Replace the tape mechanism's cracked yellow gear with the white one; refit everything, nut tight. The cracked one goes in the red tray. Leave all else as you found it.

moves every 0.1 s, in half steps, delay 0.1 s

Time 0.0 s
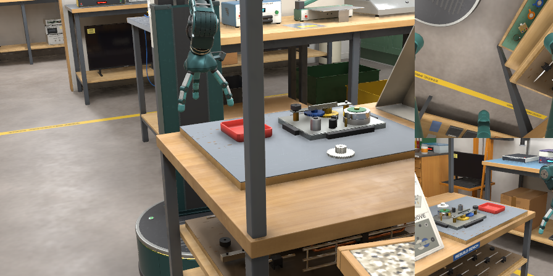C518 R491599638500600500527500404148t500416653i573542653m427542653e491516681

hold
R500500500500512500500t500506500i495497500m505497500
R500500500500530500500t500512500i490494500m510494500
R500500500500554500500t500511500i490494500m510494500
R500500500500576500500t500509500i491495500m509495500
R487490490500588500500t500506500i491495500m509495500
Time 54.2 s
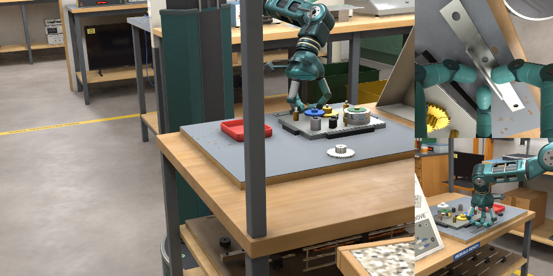C518 R559597594500600500565500576022t500480637i517510636m484509636e533520658

R505458451500512500500
R508464424502514501500m501500500
R509474410502514501500
R509494416500514500500
R507514434500512500500
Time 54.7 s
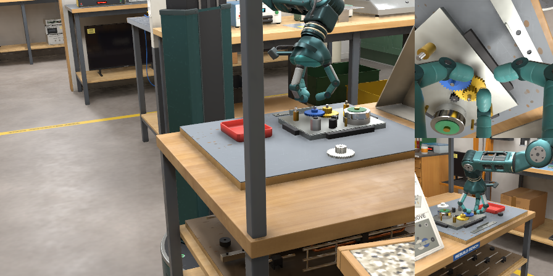C518 R560587579500600500572500569027t500478637i519511636m481511636e539517646

R504524465
R501526492498502499500
R499518502
hold
hold
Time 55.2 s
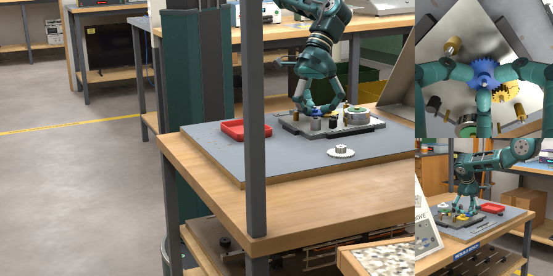C518 R561593570500600500576500565027t500478637i519511636m481511636e544513635

hold
R500502500t500503499i498499500m502499500
R501504503t500505499i496498500m504498500
Rt500505500m504498500
Rt500504500i496498500m504498500
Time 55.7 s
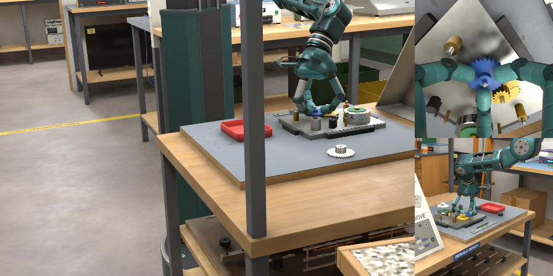C518 R561593570500600500576500565023t500480636i517510636m483510636e544513636

Rt500503500i496498500m504498500
Rt500503500i496498500m504498500
Rt500499500i496498500m504498500
Rt500499500i499500500m501500500
R500500500t500505497i493496495m507496495
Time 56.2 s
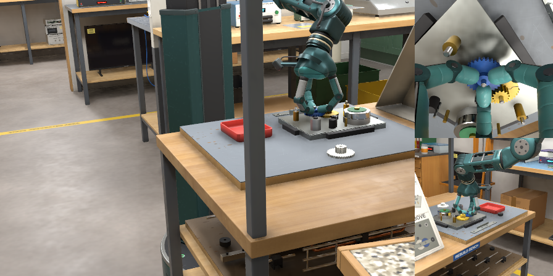C518 R561593570500600500576500565013t500484636i512507636m488507637e544513636

R500490500t500512492i486492488m514492488
R500476500t500515490i481489483m519489483
R498466499
R489464500500498500500
R461472503499494502500t500513490
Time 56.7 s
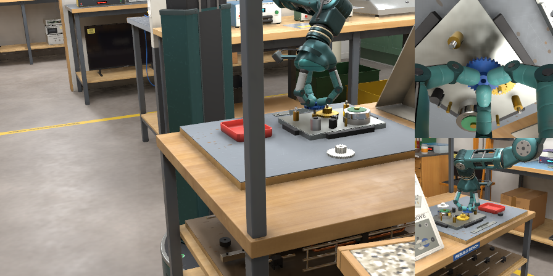C518 R561587570500600500576500565010t500486636i512507636m489506636e543514637

R430482505500492500500
R409496505500492500500
R396508505500492500500
R391512507500492500500
R393512508499492502500
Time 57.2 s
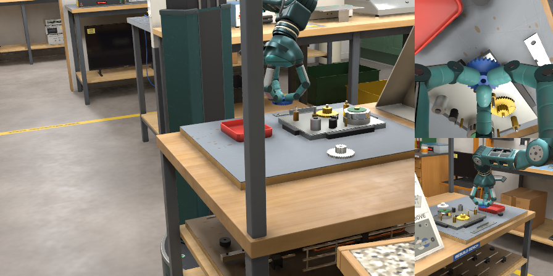C518 R539585571501600500571499571010t500486636i512507636m489506636e534518645

R394514506499492502500
R394514506499492502500
R395518507499492502500
R404524508499492502500
R434536506500494500500
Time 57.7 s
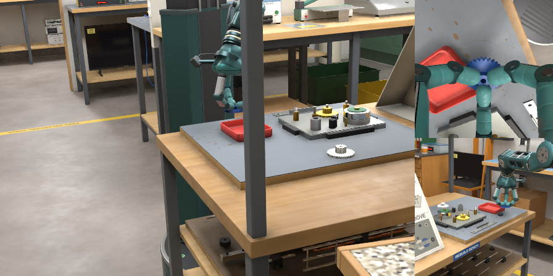C518 R510590573500600500565500576010t500486636i512507636m489506636e527519651

R468544501500496500500
R489536500
R498522499
hold
R502502501
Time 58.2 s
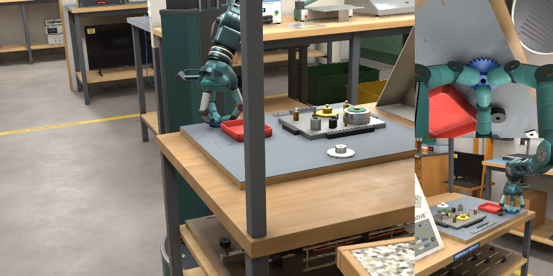C518 R503598574500600500563499577010t500486636i512507636m489506636e524519649

hold
hold
R500502500t500510492i485492488m515492488
R500504500t500504498i494497497m506497497
Rt500499500i501500500m500500501
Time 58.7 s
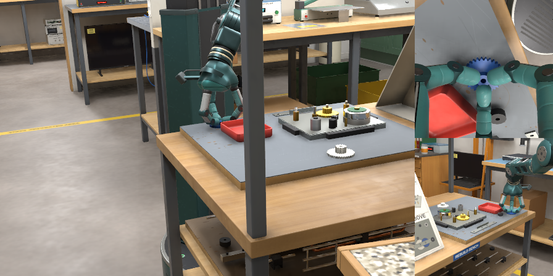C518 R503598574500600500563500577010t500486636i512507636m489506636e524519648

R500498500t500498500m499501500
R500482500t500498500i502501500m498501500
R504462499t500498500i502501500m498501500
R523454500t500495500i505503500m494503500
R547456500t500491500i508505500m491505500
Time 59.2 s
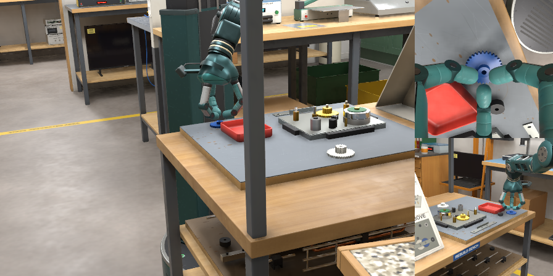C518 R504593573500600500563500577016t500483636i514508636m487508636e525519650

R572470501
R592484499
R601490496500502500500
R603492497
R603492499
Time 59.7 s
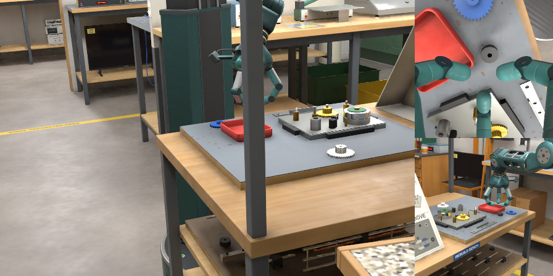C518 R527587573499600500564501577034t500474636i522512636m478512636e529519652

R603492499
R603492499
R603492499501502498500
R601494498
R598500499
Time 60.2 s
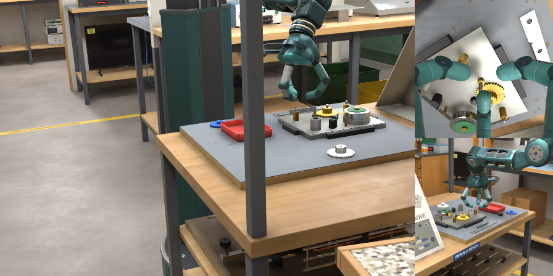C518 R555585573499600499565501576034t500474636i522513636m478513636e536518646

R577520500
R549542499
R524544498
R506532500
R497518501
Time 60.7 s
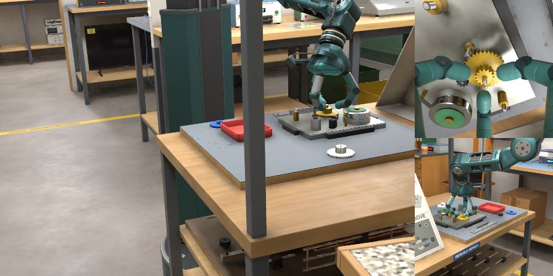C518 R570592573500600500565500576034t500474636i522513636m478513636e546514638

hold
R500500500
hold
Rt500504500i498499500m502499500
R500502500t500506500i496498500m504498500
R502504501m504498500
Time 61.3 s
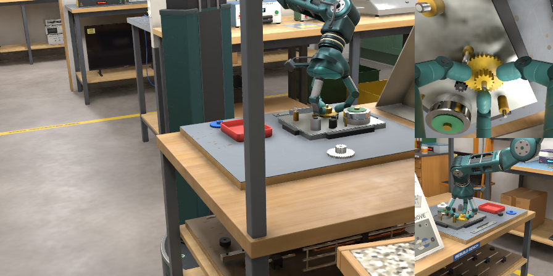C518 R570594573500600500565500576031t500476636i521512636m479512636e546513638

Rt500503500i496498500m504498500
R500500500t500503500i496498500m504498500
Ri496498500m504498500
Rt500503500i496498500m504498500
Rt500503500i496498500m504498500
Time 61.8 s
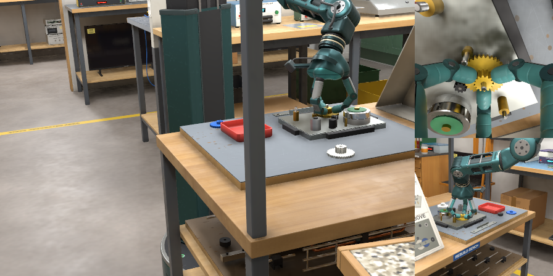C518 R570594573500600500565500576019t500482636i515509636m485509636e546513637

Rt500499500i501500500m504497500
Rt500503498i494497496m506497496
Rt500508495i488493491m511494491
R500498500t500509495i487493491m511494491
R500486500i489493492
R500476500t500507495
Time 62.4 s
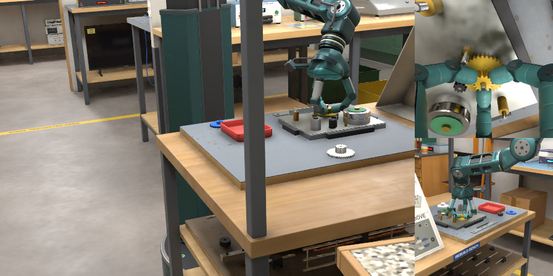C518 R570594573500600500565500576015t500483636i514508636m487507636e546513638

R500472500
R498470499500502500500
R492464497500508500500
R483462494500514500500
R455474484502518501500
